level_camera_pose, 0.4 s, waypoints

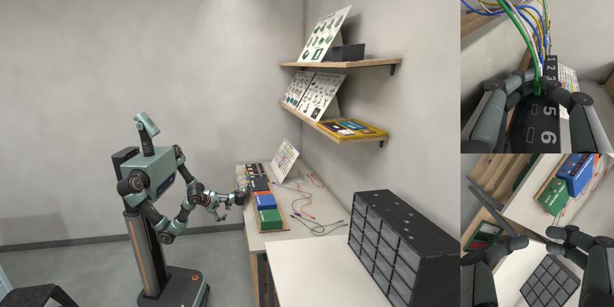R -71 744 1082, 63 71 32, 39 -65 65, 21, tips 0 -19 130, 12 19 131, -12 19 131. L 67 934 1674, 30 16 94, 13 -98 12, 1, tips 0 10 145, 12 -7 146, -12 -10 146. Base. Camera 1800, -3 35 93, 100 8 0
R482686521563571532539435565021t500500500i500500500m500500500 L517733669530516594513402512001t500500500i500500500m500500500 B500500500

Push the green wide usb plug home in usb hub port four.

R481686521563570533538434565024t500498500i500501500 L517733668529523593513403520015t500508500i500490500m500493500
